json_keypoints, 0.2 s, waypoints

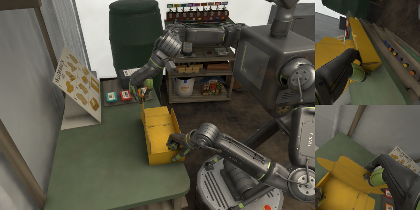R 564 36 1024, 4 1 -100, 100 -5 4, 0, tips 15 39 123, 23 51 125, 6 51 125, -11 43 56, -22 41 51. L 472 153 809, 51 5 -86, 1 100 7, 15, tips 13 -36 124, 24 -67 125, 6 -65 124, -10 -44 55, -22 -42 51. Base. Camera 639 728 1504, -15 -79 -59, -98 22 -3
{"right": {"points": [558.8, 34.9, 1143.9, 553.7, 36.2, 1023.6, 573.6, 35.1, 1024.4], "thumb": [14.8, 38.6, 123.2], "index": [22.7, 51.3, 125.4], "middle": [6.3, 51.4, 124.7], "ring": [-10.6, 42.5, 56.2], "little": [-22.0, 41.4, 51.3]}, "left": {"points": [411.6, 146.9, 912.3, 472.7, 171.2, 810.3, 472.3, 135.8, 807.8], "thumb": [12.7, -35.7, 123.7], "index": [23.8, -67.2, 124.7], "middle": [6.0, -65.2, 123.9], "ring": [-10.1, -43.9, 55.5], "little": [-22.3, -42.1, 51.4]}, "base": [0.0, 0.0, 0.000]}

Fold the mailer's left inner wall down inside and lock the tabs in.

{"right": {"points": [559.4, 35.0, 1141.9, 553.8, 36.1, 1021.6, 573.8, 35.1, 1022.3], "thumb": [16.5, 57.5, 115.2], "index": [20.6, 41.0, 121.2], "middle": [5.8, 46.8, 122.7], "ring": [-10.8, 42.8, 55.8], "little": [-21.3, 40.5, 51.9]}, "left": {"points": [412.4, 147.9, 903.5, 473.1, 164.6, 800.8, 472.9, 143.8, 799.4], "thumb": [9.7, -46.7, 119.7], "index": [23.7, -66.0, 123.6], "middle": [7.0, -64.2, 123.9], "ring": [-10.1, -43.4, 56.1], "little": [-21.9, -42.2, 51.4]}, "base": [0.0, -0.2, 0.000]}
